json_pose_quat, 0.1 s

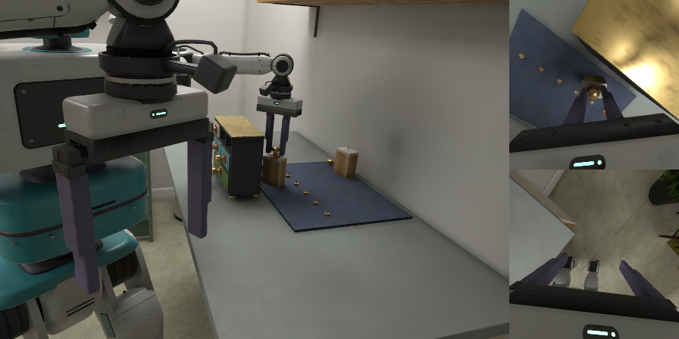R 429 -96 261, 0 0 -100, 0 -100 0, 128. L 68 637 121, -1 0 -100, -98 -22 1, 34. Base. Camera 735 -311 497, -58 73 -36, 77 63 6
{"right": {"position": [0.429, -0.096, 0.261], "rotation": [0.001, -1.000, 0.000, -0.001], "gripper": 0.128}, "left": {"position": [0.068, 0.637, 0.121], "rotation": [0.001, 0.780, -0.626, -0.002], "gripper": 0.034}, "base": [0.000, 0.000, 0.000]}

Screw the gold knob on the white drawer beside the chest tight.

{"left": {"rotation": [0.002, 0.895, -0.447, -0.002], "gripper": 0.012}}
